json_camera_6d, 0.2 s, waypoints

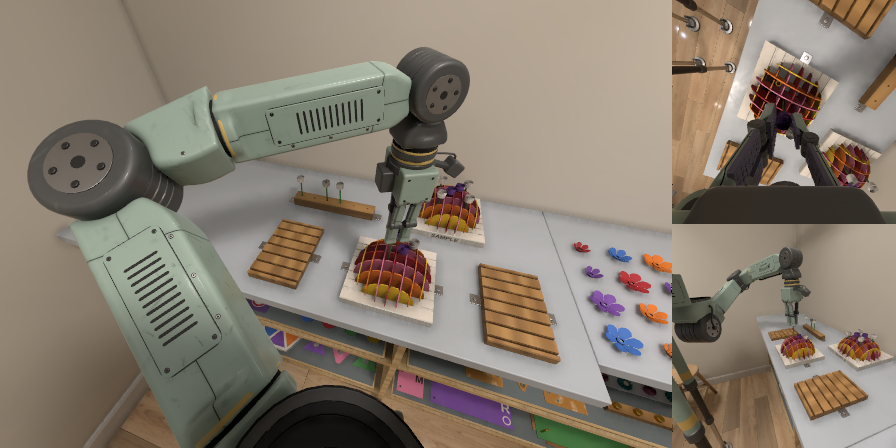R 110 9 488, 0 71 70, -16 -69 70, 19. Base. Camera 515, 0 -72 -70
{"arm": {"position": [0.110, 0.009, 0.488], "rotation": [-0.988, 0.107, -0.114, -0.157, -0.693, 0.703], "gripper": 0.019}, "base": [0.000, 0.000, 0.000]}

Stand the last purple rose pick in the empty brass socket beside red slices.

{"arm": {"position": [0.112, 0.032, 0.507], "rotation": [-0.988, 0.111, -0.110, -0.156, -0.688, 0.709], "gripper": 0.019}, "base": [0.000, 0.000, 0.000]}
